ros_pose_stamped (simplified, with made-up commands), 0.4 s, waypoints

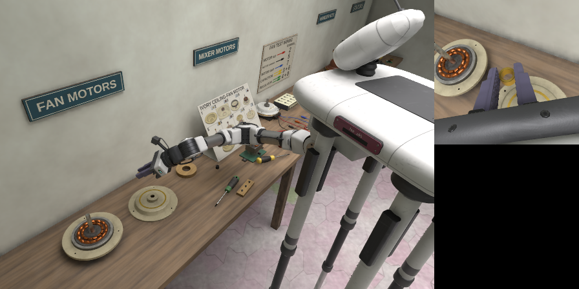R 501 617 186, 37 74 -56, 90 -44 0, 21. Base. Camera -371 747 919, 73 -38 -57, -43 -90 5
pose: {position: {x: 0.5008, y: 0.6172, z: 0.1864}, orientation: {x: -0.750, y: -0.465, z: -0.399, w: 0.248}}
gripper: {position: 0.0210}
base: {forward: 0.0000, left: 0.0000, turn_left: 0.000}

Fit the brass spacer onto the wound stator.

pose: {position: {x: 0.4372, y: 0.7614, z: 0.1874}, orientation: {x: -0.687, y: -0.545, z: -0.378, w: 0.296}}
gripper: {position: 0.0002}
base: {forward: -0.0002, left: 0.0001, turn_left: 0.000}
